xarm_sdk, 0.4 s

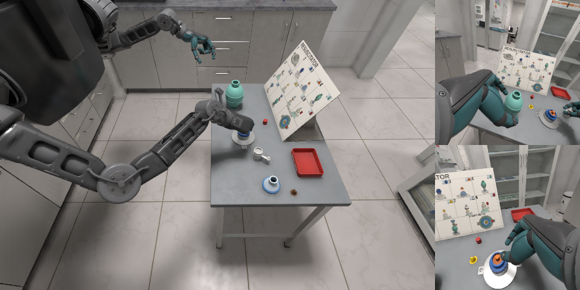R 578 178 116, 10 60 -80, 98 -21 -3, 6, tips 15 32 124, 15 64 125, 7 43 73, -10 40 65. L 362 422 250, 46 -52 -72, -75 -66 0, 35, tips 15 -12 124, 15 -81 125, 6 -44 74, -10 -40 66. Base. Camera 587 -448 748, -12 61 -78, 98 20 0
right.set_servo_cartesian([577.5, 178.4, 115.8, -177.9, -37.2, 76.8])
right.set_gripper_position(57)
right.move_thumb(15.0, 32.1, 123.9)
right.move_index(15.5, 63.7, 124.8)
right.move_middle(6.7, 43.3, 73.3)
right.move_ring(-10.0, 40.2, 65.4)
left.set_servo_cartesian([361.6, 422.4, 250.1, -179.8, -43.8, -48.8])
left.set_gripper_position(314)
left.move_thumb(15.0, -12.0, 124.2)
left.move_index(15.0, -81.0, 125.4)
left.move_middle(6.2, -43.9, 73.9)
left.move_ring(-9.8, -40.0, 65.8)
base.move(0.0, 0.0, 0.0)

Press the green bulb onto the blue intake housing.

right.set_servo_cartesian([576.8, 176.0, 120.4, -177.7, -37.2, 76.8])
right.set_gripper_position(87)
right.move_thumb(14.8, 29.9, 124.4)
right.move_index(15.2, 64.1, 125.3)
right.move_middle(6.6, 43.6, 74.0)
right.move_ring(-10.0, 40.3, 66.1)
left.set_servo_cartesian([361.3, 422.5, 250.0, -179.8, -43.8, -48.8])
left.move_thumb(15.1, -11.5, 124.2)
left.move_index(15.0, -82.9, 125.9)
left.move_middle(6.2, -43.9, 76.5)
left.move_ring(-9.8, -40.0, 66.4)
base.move(0.0, 0.2, 0.0)
